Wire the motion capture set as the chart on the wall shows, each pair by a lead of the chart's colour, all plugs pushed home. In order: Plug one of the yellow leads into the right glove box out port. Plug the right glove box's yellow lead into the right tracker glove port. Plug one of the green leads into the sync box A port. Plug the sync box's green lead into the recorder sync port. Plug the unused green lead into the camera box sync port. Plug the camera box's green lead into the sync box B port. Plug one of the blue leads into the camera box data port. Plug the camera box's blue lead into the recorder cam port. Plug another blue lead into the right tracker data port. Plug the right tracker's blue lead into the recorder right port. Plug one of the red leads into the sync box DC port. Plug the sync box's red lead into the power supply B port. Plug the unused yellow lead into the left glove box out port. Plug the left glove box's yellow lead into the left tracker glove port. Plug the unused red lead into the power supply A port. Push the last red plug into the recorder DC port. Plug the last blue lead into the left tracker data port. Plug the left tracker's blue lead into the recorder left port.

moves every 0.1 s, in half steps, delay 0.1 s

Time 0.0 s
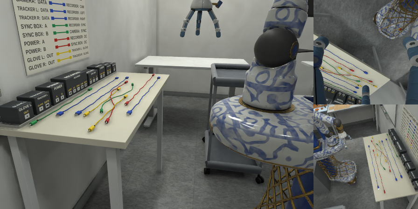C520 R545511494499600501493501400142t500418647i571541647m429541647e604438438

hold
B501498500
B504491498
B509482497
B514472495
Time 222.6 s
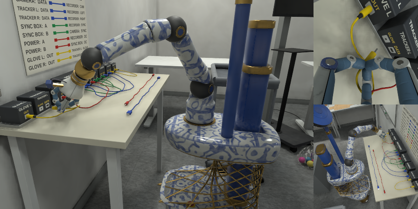C520 R410579446439578515485470594001t500491634i506503631m493506634e518507472

R468506508502504504500
R468508508
R473506508501502502500
R477504508
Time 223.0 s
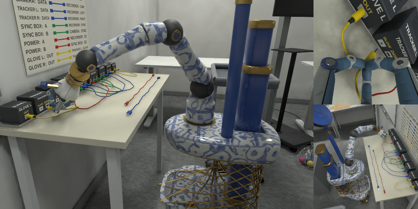C520 R403581448438576517488468594001t500491634i506503631m493506634e513511470

R482504505
R487504505
R489504506499500503500
R489504506
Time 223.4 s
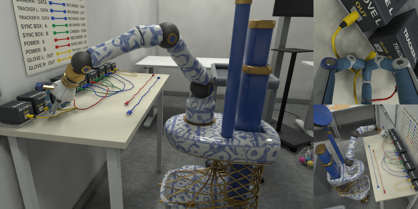C520 R400582449438576518488468594001t500491634i506503631m493506634e511512470

R493502504
R494500501
R494500501502500504500
R491500500501500506500t500507495i495497496m509492492
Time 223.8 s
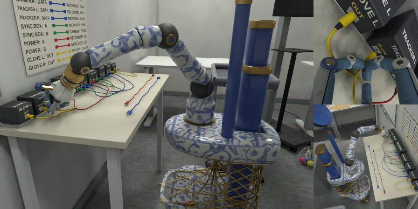C520 R399582449437576518488468594001t500491634i506503631m493506634e510513470

R488500502502500508500t500508495i494497496m510492492
R486500503501500506500t500509494i493496495m511492491
R484498504500500504500
R482498505500500504500
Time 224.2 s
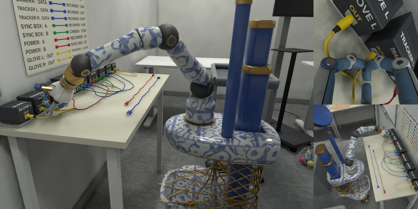C520 R397582449434573518489467594001t500491634i505503631m493506634e511514469

R481500506
R482500505
hold
hold
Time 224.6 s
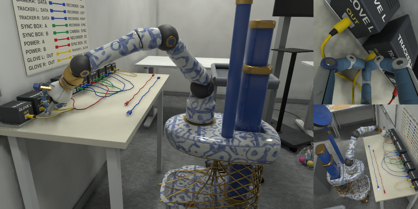C520 R396582450433572518490466594001t500491633i505503631m492506634e510514468

R493502504
R497502504
R504502503
R507500501
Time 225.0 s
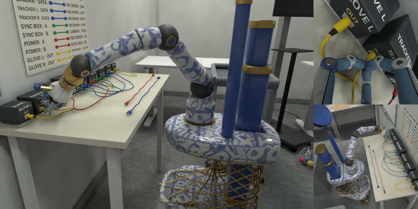C520 R396582450432571518490466594001t500491633i505503631m492506634e511514468

R507500501
Rt500507496i496498497m509493493
Rt500507495i495497496m509492492
Rt500508494i494496495m510491491
hold
Rt500502497i499499498m504495494
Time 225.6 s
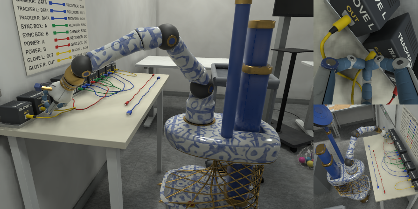C520 R396582450432571519490466594000t500492634i506503631m493507635e511513468

Rt500490499i510506500m492502497
Rt500483500i517510501m484507498
Rt500482501i517510502m482508499
Rt500487501i512507502
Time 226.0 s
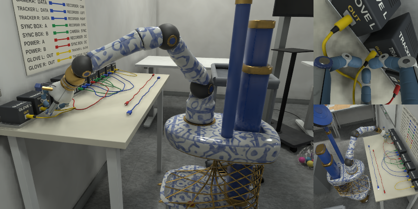C520 R397582450432571518490466594028t500477634i518511632m482511632e512513468

Rt500494500m494503500
hold
Rt500500499
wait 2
R502496499
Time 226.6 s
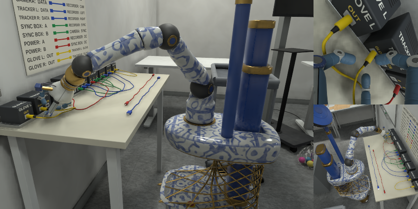C520 R397582450432571518490466594040t500472633i524514633m476514632e512513468

R506492499
R515478499
R526466497
R539460497499488498500
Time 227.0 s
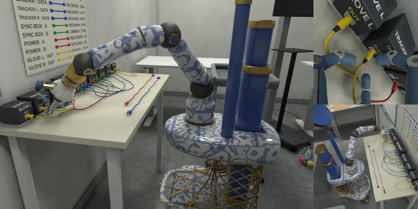C520 R399579449432571518490466594040t500472633i524514633m476514632e513512469

R546464497501476497500
R548474513501468497500
R546486522500464496500
R547492531500462496500
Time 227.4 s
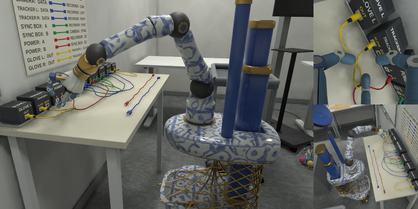C520 R409572451431572504470467589040t500472633i524514633m476514632e524500480

R545496532500462496500
R546498534502462495500
R544498535502462495500
R544498535501462493500
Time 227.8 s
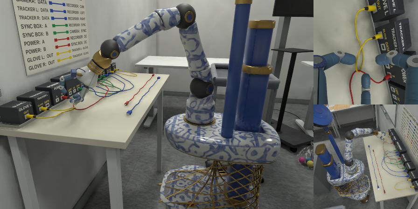C520 R419571457434574486447467578040t500472633i524514633m476514632e531494495

R543500536501462493500
R543500536502462495500
R543500536502460495500
R543500536500460496500
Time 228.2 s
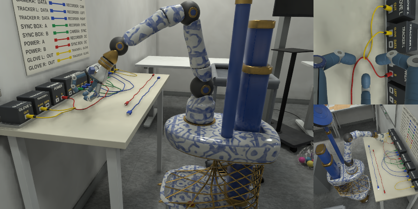C520 R427571464440576473430467563040t500472633i524514633m476514632e535491503

R542502534500460496500
R542500534502460495500
R540500535502462495500
R541502537502462495500
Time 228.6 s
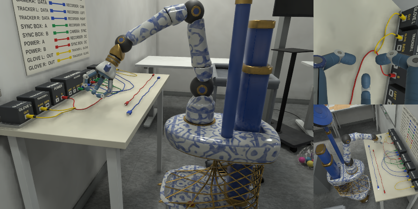C520 R436571471452577459414468541040t500472633i524514633m476514632e540490508

R541502537502462495500
R541500537503462496500
R541500537501460497500
R541502537501462497500
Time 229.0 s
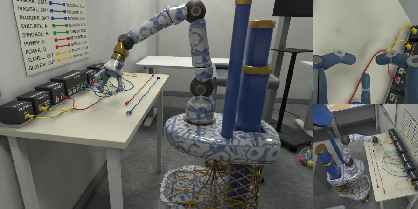C520 R445572478465579450406469516040t500472633i524514633m476514632e542490510

R541504537503462496500
R541504537504462495500
R539504538504462495500
R541508537503460496500
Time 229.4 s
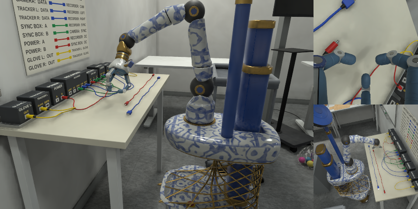C520 R454573485481581444405470490040t500472633i524514633m476514632e541490511

R543510538504460498500
R542516534504462498500
R540520531504466498500
R531520527503472496500
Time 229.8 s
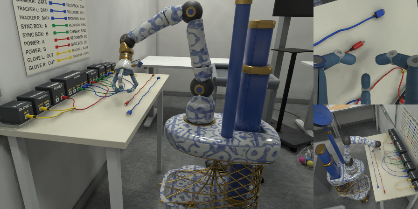C520 R464575493496582443412471463040t500472633i524514633m476514632e540490513

R522514520501480497500
R512508509502488499500
hold
hold
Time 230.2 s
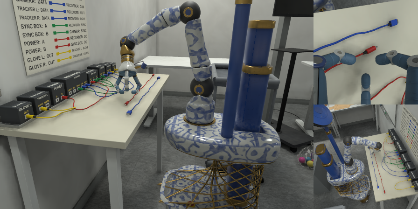C520 R468578496504583444417472452040t500472633i524514633m476514632e538491515

hold
R502510487500506500500t500503500i497498500m502499501
R504522475500512500500t500506500i496497500m504498501
R505530468500514500500i496497500
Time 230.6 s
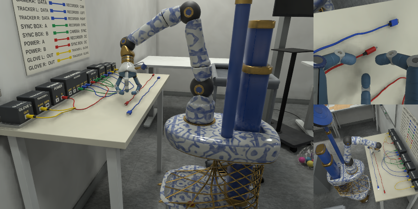C520 R468580494503583444415472455038t500473633i523513633m476514633e538491514

R503532469502514499500t500504500i495497500m505497500
R502528478502510499500t500503500i495498500m505497500
R500520488500506500500i495498500m505497500
R500512496t500503500i495498500m505497500
